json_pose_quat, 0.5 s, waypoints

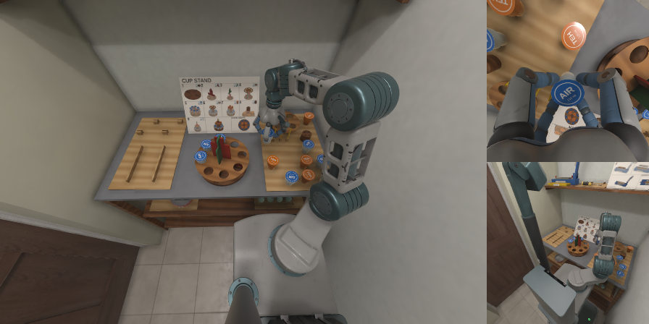R 533 34 170, 0 0 -100, 34 94 0, 49, tips 0 -34 157, 34 0 157, 0 34 157, -34 0 157. Base. Camera 10 161 732, 54 -1 -84, -2 -100 0
{"arm": {"position": [0.533, 0.034, 0.170], "rotation": [0.001, 0.171, 0.985, -0.001], "gripper": 0.049, "thumb": [0.000, -0.034, 0.157], "index": [0.034, 0.000, 0.157], "middle": [0.000, 0.034, 0.157], "ring": [-0.034, 0.000, 0.157]}, "base": [0.000, 0.000, 0.000]}

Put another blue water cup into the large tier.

{"arm": {"position": [0.539, 0.126, 0.189], "rotation": [0.011, -0.008, 1.000, 0.005], "gripper": 0.034, "thumb": [0.000, -0.032, 0.156], "index": [0.028, 0.000, 0.156], "middle": [0.000, 0.028, 0.156], "ring": [-0.028, 0.000, 0.156]}}
